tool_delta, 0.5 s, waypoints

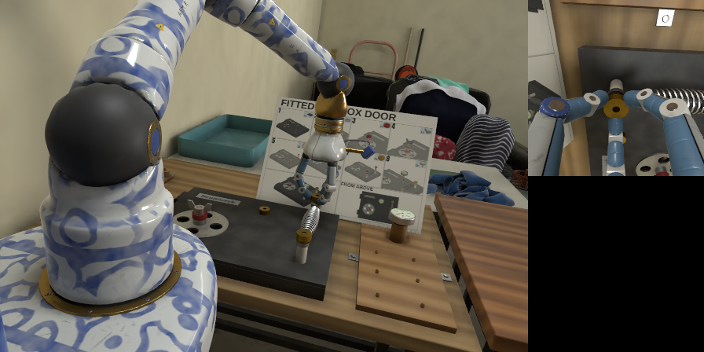R 152 328 772, 1 100 0, -68 1 -73, 22, tips 0 -18 146, 15 10 146, -18 10 146. Camera 414, 3 35 93, 100 -9 0

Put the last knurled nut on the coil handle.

R500500499500500495503t500499500i501501500m499501500
